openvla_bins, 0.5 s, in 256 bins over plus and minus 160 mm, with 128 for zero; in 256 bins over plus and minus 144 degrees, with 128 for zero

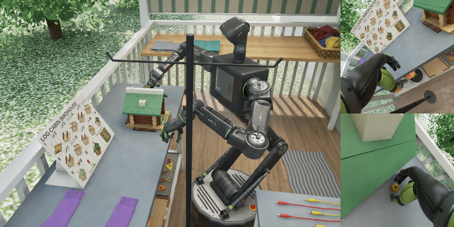R -171 -66 1856, 4 86 52, -98 13 -15, 42, tips 15 18 124, 24 75 125, 6 75 125, -10 40 66, -21 39 59. L 11 127 1334, 2 87 50, 99 7 -15, 37, tips 15 -21 124, 24 -73 125, 7 -73 125, -10 -40 66, -21 -39 60. Base. Camera 942, -3 -85 -53

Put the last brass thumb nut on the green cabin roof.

128 128 128 128 128 128 19 128 139 127 127 120 128 128 120 127 128 128 128 128 128 128 128 128 128 128 128 128 98 128 128 128 128 128 128 128 128 128 128 128 128 128 128 128 128 128 128
